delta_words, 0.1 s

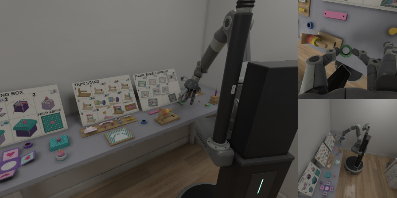R 240 480 1088, -46 89 -5, 63 36 69, 34, tips 0 -34 176, 30 110 169, 0 23 178, -30 109 170. Base. Camera 583, 0 39 92, 100 1 0

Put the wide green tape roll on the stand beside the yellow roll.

R left 2 up 10 near 5 tipnear 13 cw 13 tipleft 3 close 15t500513497i500492505m500481493r500498501 B500500500
